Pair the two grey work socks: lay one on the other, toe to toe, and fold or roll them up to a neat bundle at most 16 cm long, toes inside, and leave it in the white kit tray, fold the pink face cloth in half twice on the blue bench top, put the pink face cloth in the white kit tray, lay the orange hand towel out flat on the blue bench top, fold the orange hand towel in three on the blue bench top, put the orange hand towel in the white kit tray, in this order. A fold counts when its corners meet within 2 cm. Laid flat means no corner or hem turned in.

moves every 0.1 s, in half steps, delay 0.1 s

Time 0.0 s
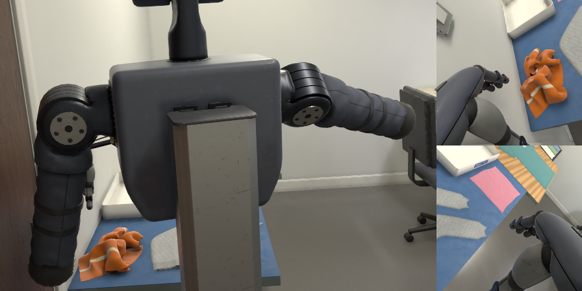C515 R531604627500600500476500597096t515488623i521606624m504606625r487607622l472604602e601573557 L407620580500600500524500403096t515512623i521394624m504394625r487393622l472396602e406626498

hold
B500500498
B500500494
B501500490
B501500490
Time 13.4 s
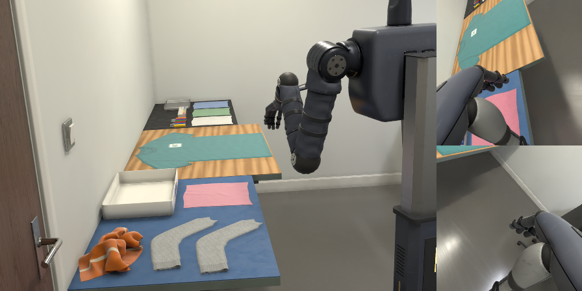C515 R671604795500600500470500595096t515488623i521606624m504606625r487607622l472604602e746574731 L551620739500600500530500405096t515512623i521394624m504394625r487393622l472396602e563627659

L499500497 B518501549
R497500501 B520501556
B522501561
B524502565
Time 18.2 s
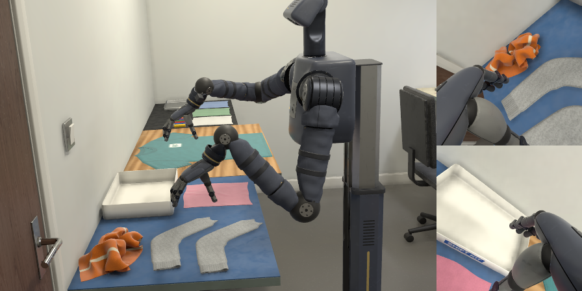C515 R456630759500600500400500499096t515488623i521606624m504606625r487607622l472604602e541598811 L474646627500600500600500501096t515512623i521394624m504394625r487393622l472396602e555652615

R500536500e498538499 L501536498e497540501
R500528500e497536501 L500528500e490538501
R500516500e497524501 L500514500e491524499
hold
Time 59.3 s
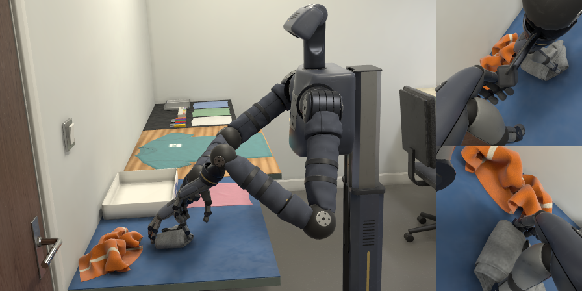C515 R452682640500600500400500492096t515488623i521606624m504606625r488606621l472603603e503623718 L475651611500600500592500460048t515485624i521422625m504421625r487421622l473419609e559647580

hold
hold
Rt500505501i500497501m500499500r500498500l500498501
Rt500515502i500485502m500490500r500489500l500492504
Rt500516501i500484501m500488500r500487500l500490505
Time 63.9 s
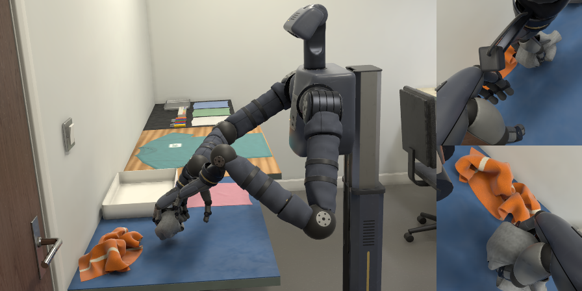C515 R451669643498600499400498492024t515527624i521566626m504565625r487560622l472562609e497615726 L475651611500600500592500460048t515485624i521422625m504421625r487421622l473419609e559647580

R468452586500502507500e482482582
R465454588499502509500e487480585
R466456589499502509500e493480584
R466456589500502507500e501484582
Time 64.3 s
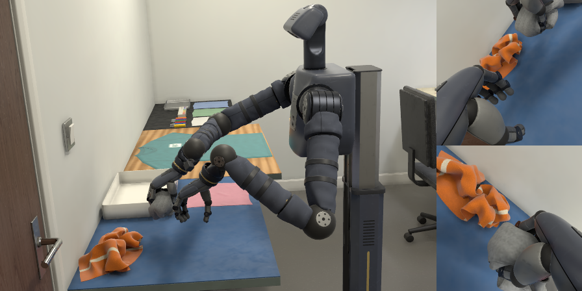C515 R443658661492600499401492494024t515527624i521566626m504565625r487560622l472561609e494610744 L475651611500600500592500460048t515485624i521422625m504421625r487421622l473419609e559647580

R465462591499502506500e509492579
R464468593499502506500
R464480597500500504500
R463490599501500503500
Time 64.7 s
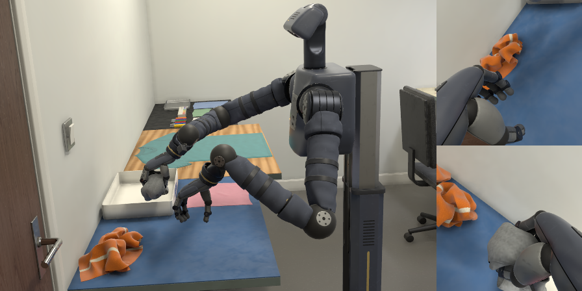C515 R435650682487599499401487495024t515527624i521566626m504565625r487560622l472561609e497608762 L475651611500600500592500460048t515485624i521422625m504421625r487421622l473419609e559646580

R463500599501502503500
R463506599e523488567
R465508600e525486564
R465506600e527488557
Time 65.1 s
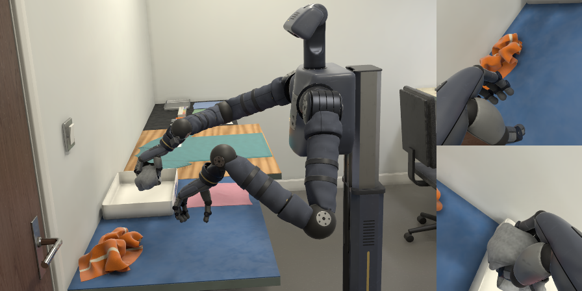C515 R427651704485599499401485496024t515527624i521566626m504565625r487560622l472561609e502606776 L475651611500600500592500460048t515485624i521422625m504421625r487421622l473419609e559647580

R464506597499502502500e526488550
R463506599
R463504599
R465506600
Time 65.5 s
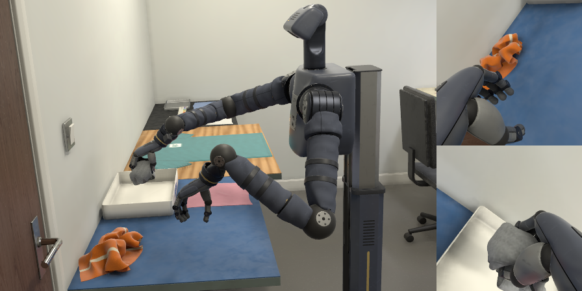C515 R419652726485599499401485496024t515527624i521566626m504565625r487560622l472561609e508604786 L475651611500600500592500460048t515485624i521422625m504421625r487421622l473419609e559647580

R465506600501500503500
R464508597501502503500
R464506597e510486518
R465506600e510486515
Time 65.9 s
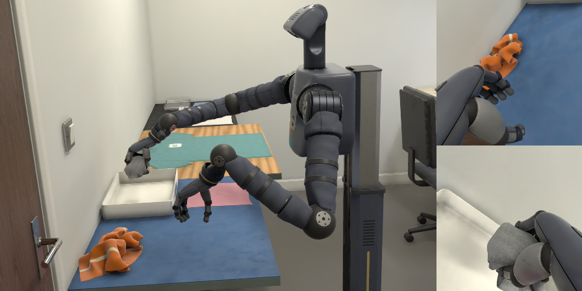C515 R411654747484599499401484497024t515527624i521566626m504565625r487560622l472561609e511602792 L475651611500600500592500460048t515485624i521422625m504421625r487421622l473419609e559647580

R463504599e505490507
R465510595501502503500e497494501
R468528583
R473550563
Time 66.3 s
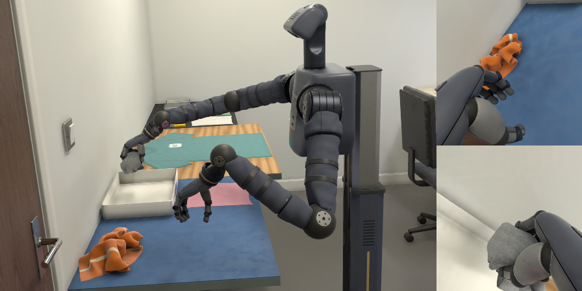C515 R403656769483599500401483498024t515527624i521566626m504565625r487560622l472561609e511601792 L475651611500600500592500460048t515485624i521422625m504421625r487421622l473419609e559647580

R482568531
R491576504
R496566491
R499550490
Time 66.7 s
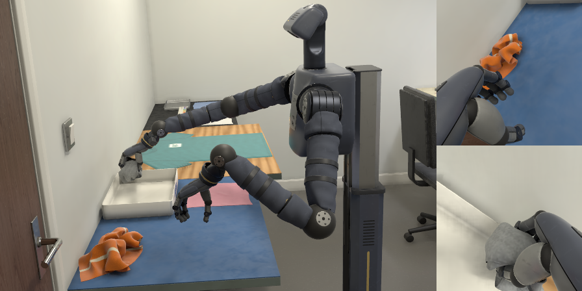C515 R399671775483599499401483498024t515527624i521566626m504565625r487560622l472561609e508608785 L475651611500600500592500460048t515485624i521422625m504421625r487421622l473419609e559647580

R501542491
R501538491
R500524493
hold
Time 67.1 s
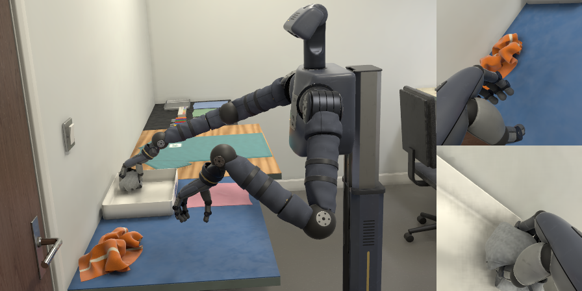C515 R399680773483599500401483498024t515527624i521566626m504565625r487560622l472561609e507611780 L475651611500600500592500460048t515485624i521422625m504421625r487421622l473419609e559647580

hold
hold
Rt499500500i500501500m500501500r500501500l500502500
R500500500t499489502i500511502m500512502r500513502l499512502
Rt500475501i500526501m500522502r500525502l498527500
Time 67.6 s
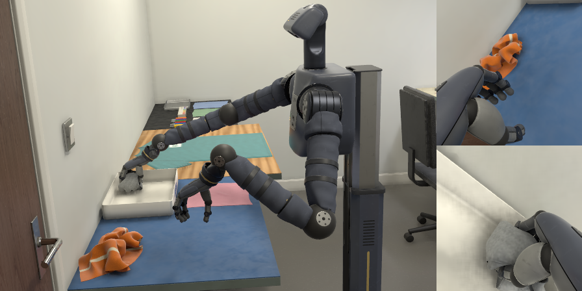C515 R399680773483599500402483498025t515526624i521567626m504566625r487561622l472563609e507611780 L475651611500600500592500460048t515485624i521422625m504421625r487421622l473419609e559647580

Rt500470499i500530499m500527500r500530501l500533496
Ri500522498r500528498l501521496
Rm500514498r500517497l502511496
Rt500496500l501505497
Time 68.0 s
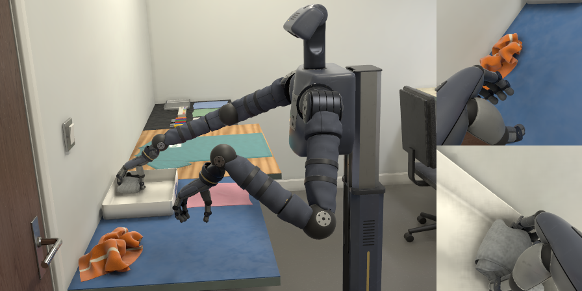C515 R399680773483598500402483498084t515497624i521598626m504594626r487595623l471595607e507611780 L475651611500600500592500460048t515485624i521422625m504421625r487421622l473419609e559647580

hold
hold
hold
hold
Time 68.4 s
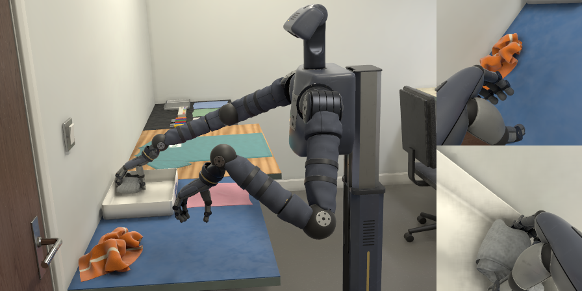C515 R399680773483598500402483498090t515495625i521599626m504599625r487600621l473596606e507611780 L475651611500600500592500460048t515485624i521422625m504421625r487421622l473419609e559647580

Rm501502500
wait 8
Rm500502499
hold
hold
hold
Rm499502500
hold
hold
hold
Le503492488
Rm500501500 Le508470458
Le510450436
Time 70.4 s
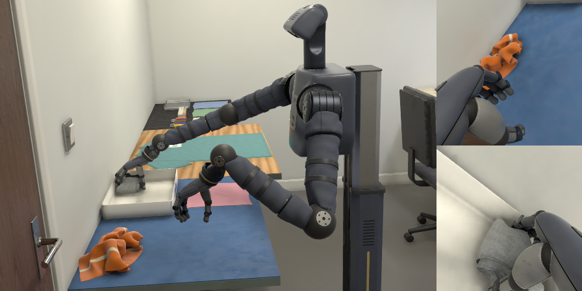C515 R399680773483598500402483498090t515495625i521599626m504600625r487600621l473597606e507611780 L475651611499600500592501460048t515485624i521422625m504421625r487421622l473419609e560644576

Le508440431
Le506436434
Le503432439
Le502428445
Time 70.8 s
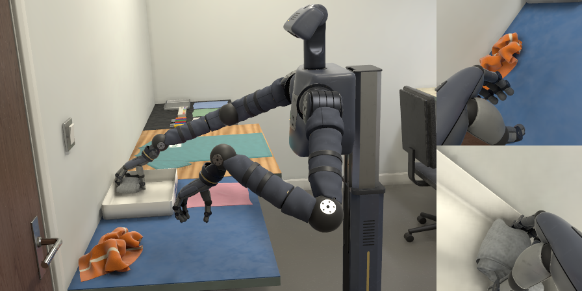C515 R399680773483598500402483498090t515494625i521599626m504600625r487600621l473597606e507611780 L475651611500600500592500460048t515485624i521422625m504421625r487421622l473419609e561630562

Rm501500500 Le498426452
Le495428458
Le493430464
Le492434470
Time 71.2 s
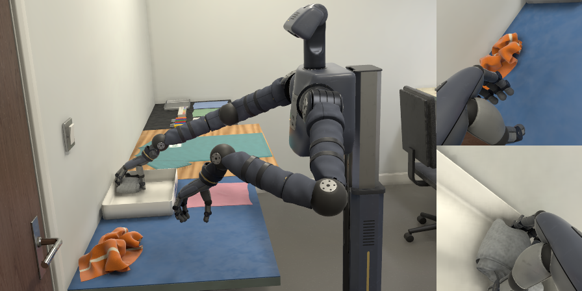C515 R399680773483598500402483498090t515494625i521599626m504600625r487600621l473597606e507611780 L475651611500600500592500460048t515485624i521422625m504421625r487421622l473419609e560614552

Le490440478
Le490446482
Le492452486
Le493458489
